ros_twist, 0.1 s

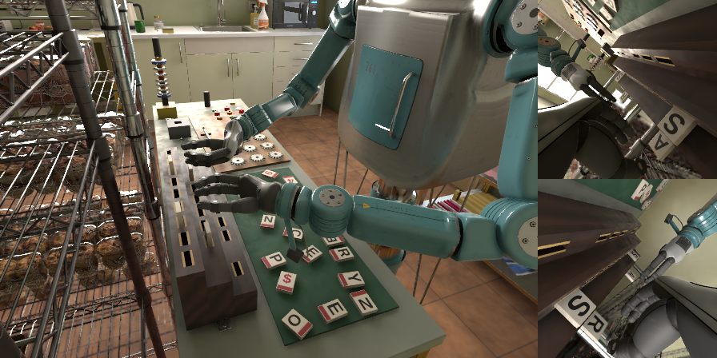R 552 -73 179, 100 3 2, -3 100 -4, 38, tips 15 20 125, 21 73 125, 4 73 126. L 550 107 180, 100 -5 8, 4 100 7, 35, tips 15 -22 125, 21 -72 126, 4 -71 125. Base. Camera 597 563 501, -30 -79 -53, -94 33 3

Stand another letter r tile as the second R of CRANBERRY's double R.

right_twist: {linear: {x: -0.077, y: 0.000, z: 0.009}, angular: {x: -0.16, y: 0.59, z: 0.07}}
right_gripper: {position: 0.038}
right_thumb: {thumb_x: 0.000, thumb_y: 0.000, thumb_z: 0.000}
right_index: {index_x: 0.000, index_y: 0.000, index_z: 0.000}
right_middle: {middle_x: 0.000, middle_y: 0.000, middle_z: 0.000}
left_twist: {linear: {x: -0.086, y: 0.014, z: 0.006}, angular: {x: 0.45, y: 0.02, z: -0.48}}
left_gripper: {position: 0.035}
left_thumb: {thumb_x: 0.000, thumb_y: 0.000, thumb_z: 0.000}
left_index: {index_x: 0.000, index_y: 0.000, index_z: 0.000}
left_middle: {middle_x: 0.000, middle_y: 0.000, middle_z: 0.000}
cmd_vel: {linear: {x: 0.000, y: 0.000}, angular: {z: 0.00}}
